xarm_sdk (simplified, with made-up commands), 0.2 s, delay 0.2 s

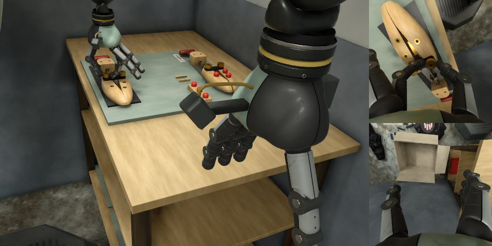R 375 -570 220, 0 0 -100, 0 100 0, 126, tips 0 -75 145, 23 74 147, 0 74 147, -23 74 147. L 358 142 69, -1 1 -100, -85 52 2, 20, tips 0 20 145, 23 -102 129, 0 -18 146, -23 -103 129. Base. Camera 181 -767 467, 38 76 -53, 91 -41 6
right.set_servo_cartesian([375.4, -569.8, 219.9, 180.0, -0.1, -180.0])
right.set_gripper_position(850)
right.move_thumb(0.0, -75.3, 145.1)
right.move_index(23.0, 73.6, 146.7)
right.move_middle(0.0, 73.7, 146.7)
right.move_ring(-23.0, 73.7, 146.7)
left.set_servo_cartesian([358.4, 142.1, 68.7, 179.0, 0.1, -121.3])
left.set_gripper_position(137)
left.move_thumb(0.0, 20.3, 145.2)
left.move_index(23.0, -102.3, 129.0)
left.move_middle(0.0, -17.7, 146.3)
left.move_ring(-23.0, -102.7, 128.7)
base.move(0.0, 0.0, 0.0)

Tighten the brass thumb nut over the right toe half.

right.set_servo_cartesian([375.4, -569.8, 220.0, 179.9, -0.1, -180.0])
left.set_servo_cartesian([358.2, 141.7, 68.9, 179.0, 0.4, -141.3])
left.set_gripper_position(20)
left.move_thumb(0.0, 12.6, 142.5)
left.move_index(23.0, -100.3, 131.0)
left.move_middle(0.0, -9.0, 143.4)
left.move_ring(-23.0, -100.2, 130.8)
base.move(0.0, 0.1, 0.0)
